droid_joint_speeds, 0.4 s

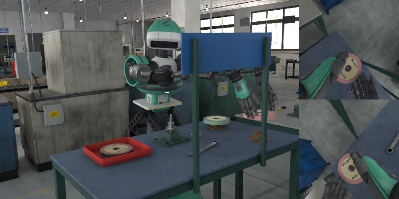R joints 94 3 -67 42 79 -70 119, 706 84 215, 16 88 -44, 35 -47 -81, 31, tips 55 104 75, 27 144 97, 4 156 98, -19 149 92, -39 121 88. L joints 116 31 -115 62 127 -54 106, 699 103 215, 18 -89 -42, -33 -46 82, 31, tips 56 -104 75, 27 -143 97, 4 -155 100, -19 -146 96, -40 -123 85. Torso joints 223. Base. Camera 1604 -1161 475, -82 55 -17, 56 82 -4

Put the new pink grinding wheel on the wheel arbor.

[-0.05, 0.70, 0.07, 1.09, 0.00, -0.25, 0.48, 0.84, 0.000, 0.000, 0.000, 0.000, 0.000, 0.000, -0.001, -0.008, 0.006, 0.003, -0.013, 0.008, 0.000, 0.000, 0.000, 0.35, -0.01, -0.10, 0.51, -0.04, 0.08, 0.45, 0.83, 0.000, 0.000, 0.000, 0.000, 0.000, 0.000, 0.000, 0.000, 0.000, 0.003, 0.001, 0.001, 0.000, 0.000, 0.000, -0.004, 0.000, 0.000, 0.000]
